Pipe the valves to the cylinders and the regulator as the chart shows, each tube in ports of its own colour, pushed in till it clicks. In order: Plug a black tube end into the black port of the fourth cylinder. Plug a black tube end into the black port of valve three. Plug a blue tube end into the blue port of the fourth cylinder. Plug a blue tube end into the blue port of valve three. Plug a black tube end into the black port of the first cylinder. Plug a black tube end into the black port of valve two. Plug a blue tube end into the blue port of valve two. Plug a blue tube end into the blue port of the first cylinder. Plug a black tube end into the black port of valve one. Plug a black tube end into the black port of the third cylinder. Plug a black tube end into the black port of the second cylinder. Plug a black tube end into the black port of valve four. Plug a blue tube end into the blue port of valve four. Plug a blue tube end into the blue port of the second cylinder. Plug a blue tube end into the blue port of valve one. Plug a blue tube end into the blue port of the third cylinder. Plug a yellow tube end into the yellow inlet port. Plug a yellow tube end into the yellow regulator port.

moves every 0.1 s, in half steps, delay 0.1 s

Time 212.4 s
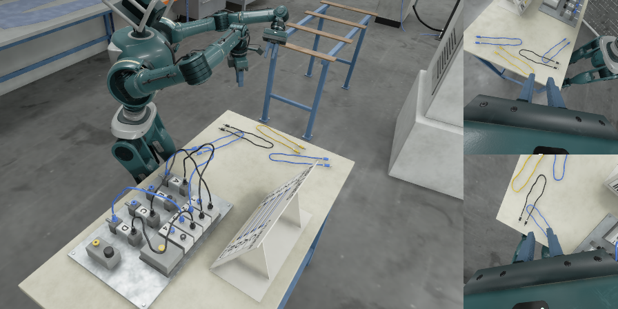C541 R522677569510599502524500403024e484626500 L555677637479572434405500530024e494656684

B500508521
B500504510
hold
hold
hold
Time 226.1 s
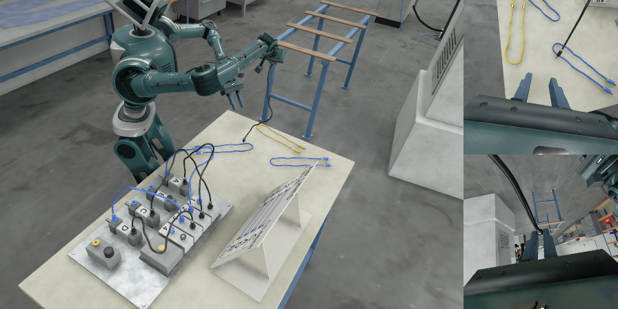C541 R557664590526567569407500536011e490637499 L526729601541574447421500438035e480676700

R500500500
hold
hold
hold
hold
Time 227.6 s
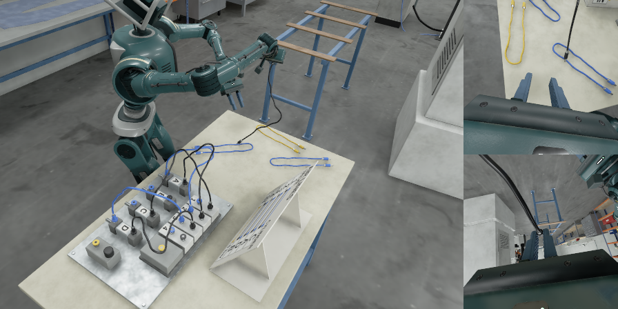C541 R557664590526567569407500536011e490637499 L526729601541574447421500438035e480676701

L496502486509500505500
L492502468517500511500
L491504444527500521500
L489510427534500527500
L492522420537500527500
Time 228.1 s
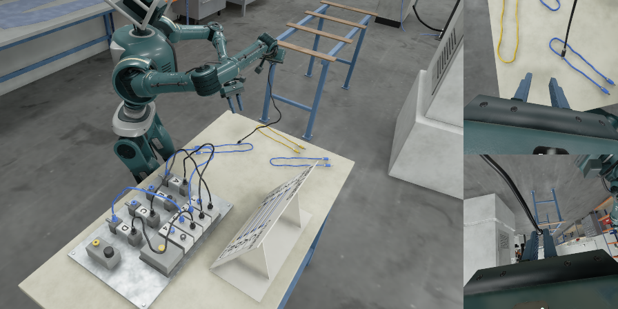C541 R557664591526567569407500536011e490637499 L524731590530588462421500438035e493673684

L498534419536500526500e561488359
L504544421530500524500
L510550426525500520500
L511552435519500515500
L512546446514500511500
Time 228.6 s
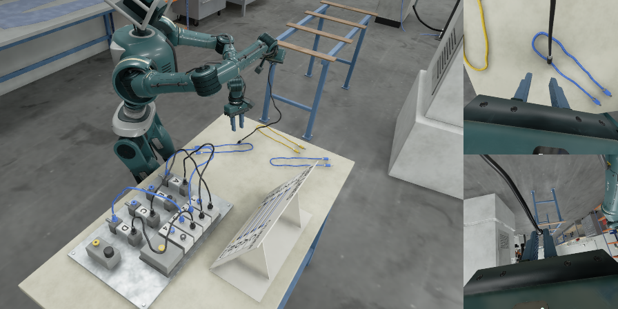C541 R557664590526567569407500536011e490637499 L525742570510599487421500438035e503675649

L513540464508500506500
L513536477
L511526486
L509516492500500497465
L504508495
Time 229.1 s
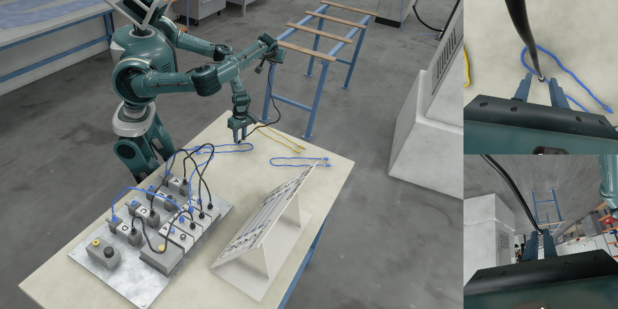C541 R557664590526567569407500536011e490637499 L528751564507599491421500438029e502680639

L501504498500500500500
hold
hold
hold
hold
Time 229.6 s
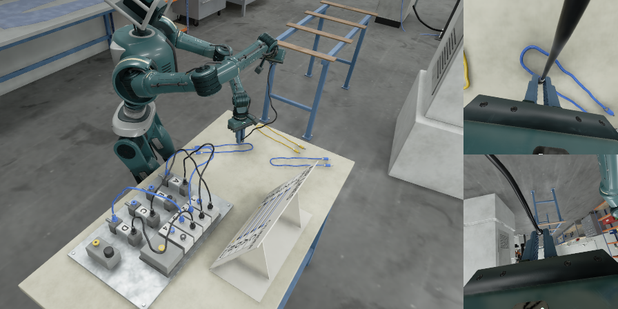C541 R557664590526567569407500536011e490637499 L528751564507599491421500438012e502680638

hold
hold
hold
hold
R493506505496490502500 L500484500
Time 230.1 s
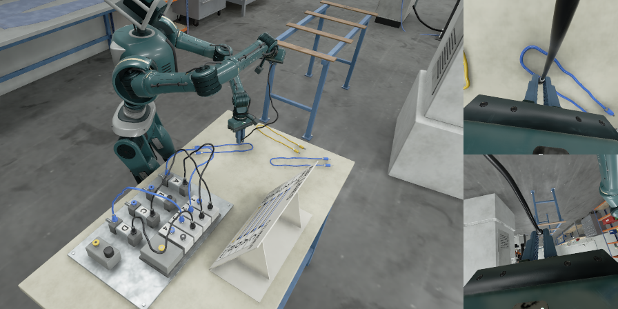C541 R557664590526567569407500536011e490637499 L528751564507599491421500438012e502680638

R485512509486478504500 L500466503
R477522510478464505500 L504446514495506496500e508468532
R473528502471454505500 L508432532491514493500e509460559
R472534480465452503500 L517428559483526489500e503464602
R474536462462452500500 L522430584474536487500e489474639
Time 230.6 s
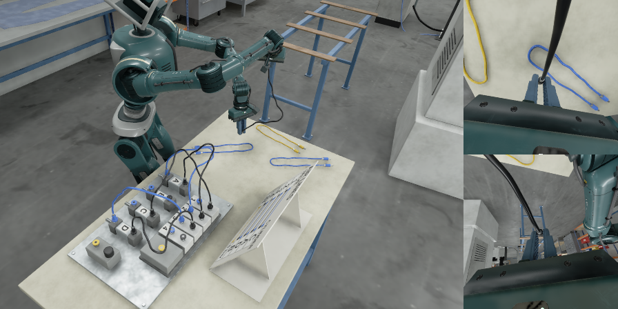C541 R551670590502582558400501503011e495638509 L530737571512598483415501447012e503672651

R476534450463456498500 L525434594469540488500e471486651
R476534447464458494500 L525438597467542487500e457498640
R476534447465456490500 L527440598468544489500e447506624
R475536452464452487500 L528438599467544494500e442508608
R471534482464448484500 L529448585473538496500e455506572
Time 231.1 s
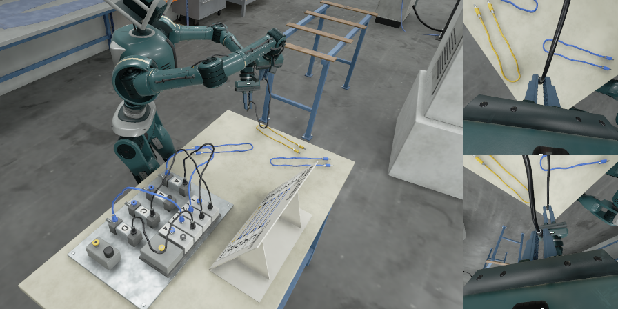C541 R544679577490596526408501461011e495636512 L537719597508587451401500483012e492671687

R464534513467442481500 L529460569480532497500
R461532543471440479500e503482544 L525474548488526498500
R457532560475438477500e503480551 L526482538493522499500
R455532572477436474500e500482554 L525484533497520500500
R454534576481432469500e497484552 L528486535497520500500
